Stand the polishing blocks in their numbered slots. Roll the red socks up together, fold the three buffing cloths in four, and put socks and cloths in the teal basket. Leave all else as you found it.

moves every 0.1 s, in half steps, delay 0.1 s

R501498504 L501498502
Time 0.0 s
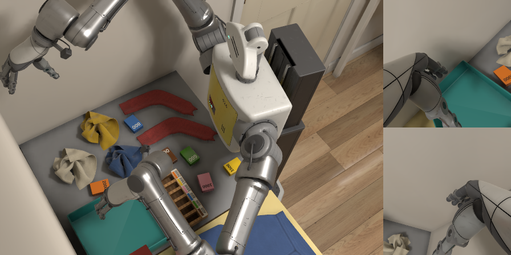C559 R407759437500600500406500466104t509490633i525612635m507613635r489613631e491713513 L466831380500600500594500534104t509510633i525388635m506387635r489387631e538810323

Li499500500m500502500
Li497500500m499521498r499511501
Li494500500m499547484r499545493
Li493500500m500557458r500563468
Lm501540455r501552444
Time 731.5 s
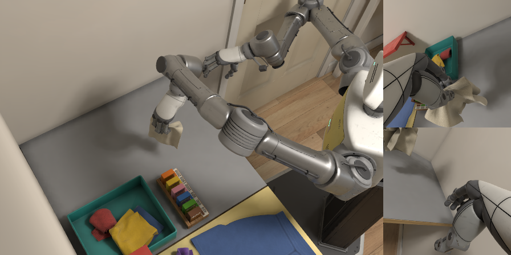C559 R546850521470595498405469494075t511505634i525596636m506597635r489597631e641822593 L496830450500600500556500583001t518454632i525437635m506437634r489441631e550755399

L494472445500520500500t501486494
L494478443500520500500t501486494m500505498
L491484442500518500500t501486494
L490488440500514500500t501486494
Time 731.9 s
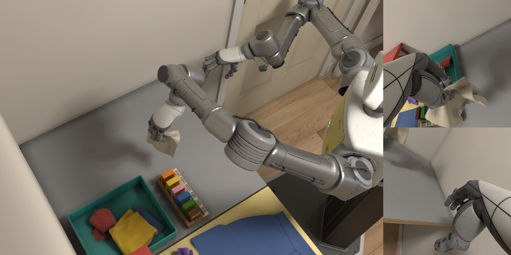C559 R546850521469595498405469494075t511505634i525596636m506597635r489597631e641822593 L494825439500600500567500574001t518454633i525437635m506437635r489441631e553750387

L490492440500512500500t501486494
L492496439500510500500t501486494
L492498439500512500500t501486494
L490498440500512500500t501486494
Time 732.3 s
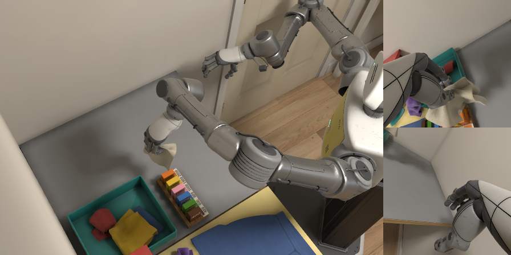C559 R546850521469595498405469494075t511505634i525596636m506597635r489597631e641823593 L491824427501600500574499568001t518454633i525437635m506437635r489441631e555749374

L490498440500512500500t501486494
L490498440500510500500t501486494e513502451
L492498439500512500500t501486494e516502453
L492498439501512502500t501486494
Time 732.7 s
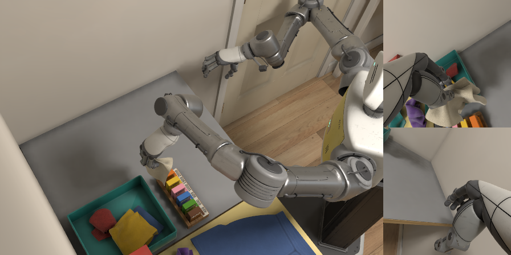C559 R546850521469595498405469494075t511505634i525596636m506597635r489597631e641822593 L489824415501600500579499561001t518454632i525437635m506437635r489441631e557749362

L492500439501512502500t501486494
L490498440500510500500t501486494
L491498442500512500500t501486494
L491498442498512501500t501486494
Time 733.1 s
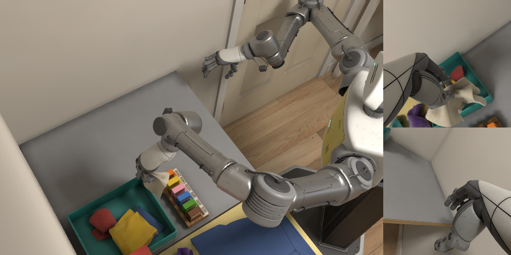C559 R546850521469595498405469494075t511505634i525596636m506597635r489597631e641823593 L487824404500600501583499555001t518454632i525437635m506437635r489441631e561750351

L493498441498512501500t501486494
L492500439500512500500t501486494
L491506442501512502500t501486494
L492516446500514500500t501486494
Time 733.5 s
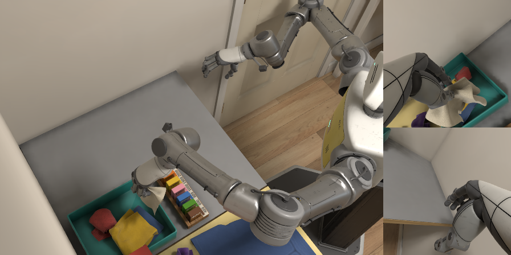C559 R546850521469595498405469494075t511505634i525596636m506597635r489597631e641823593 L485824390500600500589500547001t518454632i525437635m506437635r489441631e566753341

L494530458500514500500t501486494
L495544472500514500500t501486494e502518482
L497544486501512502500t501486494
L500534494501508502500t501486494
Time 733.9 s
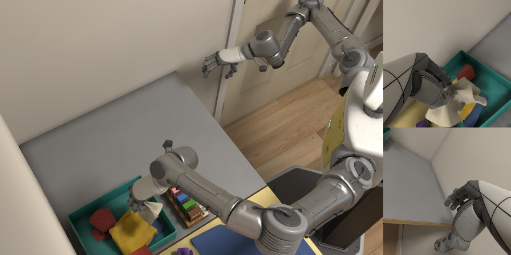C559 R546850521470595498405469494075t511505634i525596636m506597635r489597631e641823593 L483832383500600500593500537001t518454632i525437635m506437635r489441631e568757334

L503518497t501486494
L504506499500502500500t501486494
Lt501486494
Lt501486494
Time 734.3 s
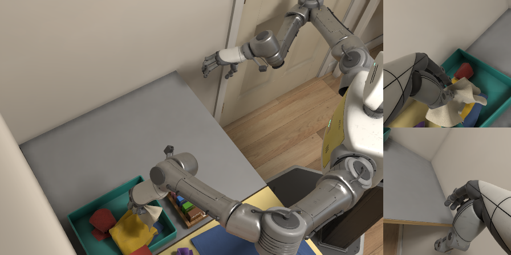C559 R546850521470595498405469494075t511505634i525596636m506597635r489597631e641823593 L483835382500600500594500535001t518454632i525437635m506437635r489441631e568759333

Lt501486494
Lt501486494
Lt501486494
L502498499t501486494
Lt501486494
Lt501486494
Lt501486494
L503498501t501486494
Lt501486494
Lt501486494
Lt501486494
Lt501486494
Lt501486494
L503498503t501486494
L508502506t501486494
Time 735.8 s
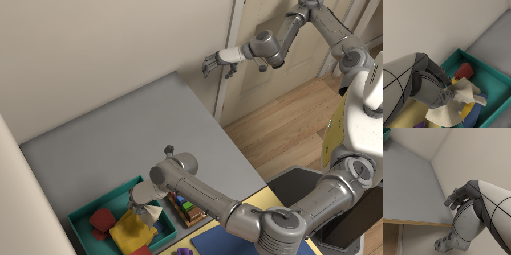C559 R546850521470595498405469494075t511505634i525596636m506597635r489597631e641823593 L483835382500600500594500535001t518454632i525437635m506437635r489441631e568759333

L513506508t501486494
L513514508503500495500t501486494
L510520505503500491500t501486494
L499524496506500485500t501486494
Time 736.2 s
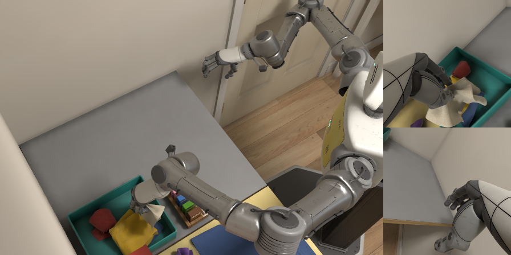C559 R546850521469595498405469494075t511505634i525596636m506597635r489597631e641823593 L485838384502600501594498535001t518454632i525437635m506437635r489441631e568759333

L487524487507500483500t501486494
L482522483509500482500t501486494
L482522483507500483500t501486494
L482522483507500483500t501486494
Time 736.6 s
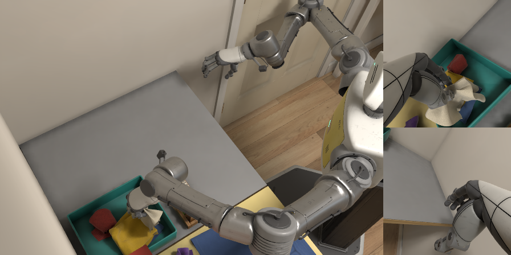C559 R546850521470595498405469494075t511505634i525596636m506597635r489597631e641823593 L482843382514599506593485534001t518454632i525437635m506437635r489441631e565763334

L482520483507500483500t501486494
L481520481508500485500t501486494
L482522483506500485500t501486494
L482522483506500485500t501486494
